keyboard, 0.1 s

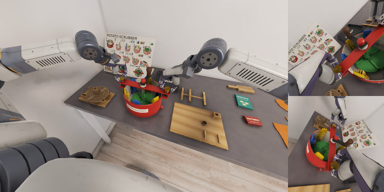R 117 320 352, 0 100 0, -74 0 67, 23, tips 15 27 124, 24 66 125, 7 65 124, -10 41 57, -22 41 52. L -127 319 437, 0 100 0, -53 0 -85, 23, tips 19 -28 124, 22 -67 125, 6 -65 124, -10 -41 57, -21 -40 52. Base. Camera 480, 0 73 69, 100 0 0

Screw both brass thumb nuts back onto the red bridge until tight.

R> e4 x15 L> e4 x15
